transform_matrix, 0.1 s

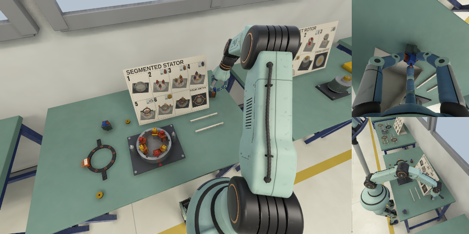R 565 -242 70, 4 13 -99, -100 5 -4, 30, tips 0 -23 146, 20 12 147, -20 11 146. Base. Camera 36 187 698, 53 -18 -83, -32 -95 0
matrix: -0.048 -0.998 0.044 0.565 -0.990 0.053 0.128 -0.242 -0.130 -0.037 -0.991 0.070; gripper: 0.030; thumb: 0.000 -0.023 0.146; index: 0.020 0.012 0.147; middle: -0.020 0.011 0.146
base: 0.000 0.000 0.000

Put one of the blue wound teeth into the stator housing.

matrix: -0.048 -0.998 0.045 0.565 -0.990 0.053 0.128 -0.242 -0.130 -0.038 -0.991 0.070; gripper: 0.029; thumb: 0.000 -0.021 0.146; index: 0.018 0.011 0.147; middle: -0.018 0.010 0.146
